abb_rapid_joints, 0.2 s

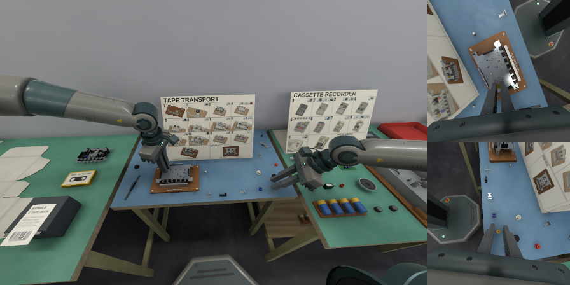R joints 117 77 -138 136 -90 42 -23, 415 -274 36, 13 48 -87, 96 -26 0, 24. L joints 109 37 -119 122 -86 67 -27, 505 172 58, 0 0 -100, -96 29 0, 10. Torso joints 630. Base. Camera 136 -7 559, 71 -5 -70, -7 -100 0
T_ROB_R: MoveAbsJ [116.9,76.7,-137.8,136.1,-89.9,42.4,-22.6], vmax, fine, tool0;
T_ROB_R: g_MoveTo 24.2;
T_ROB_L: MoveAbsJ [108.7,36.8,-119.2,121.6,-86.1,67.4,-26.5], vmax, fine, tool0;
T_ROB_L: g_MoveTo 9.6;
Set_torso [630.2];
Set_base [0.0,0.0,0.0];

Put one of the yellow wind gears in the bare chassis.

T_ROB_L: MoveAbsJ [108.1,36.8,-119.4,121.5,-86.8,67.1,-26.4], vmax, fine, tool0;
T_ROB_L: g_MoveTo 0.3;
